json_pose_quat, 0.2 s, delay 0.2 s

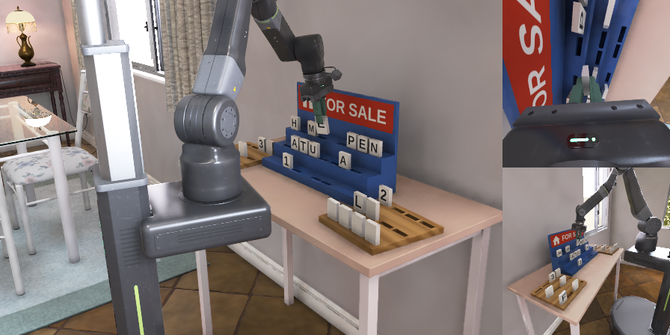R 491 295 981, 17 2 -99, -86 -48 -16, 11. Base. Camera -203 -1191 1391, 28 90 -33, 95 -31 -5
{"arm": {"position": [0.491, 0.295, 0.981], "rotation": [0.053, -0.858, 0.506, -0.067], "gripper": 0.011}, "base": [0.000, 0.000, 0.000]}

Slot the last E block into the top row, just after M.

{"arm": {"position": [0.492, 0.345, 0.979], "rotation": [0.073, -0.786, 0.611, -0.059], "gripper": 0.000}}
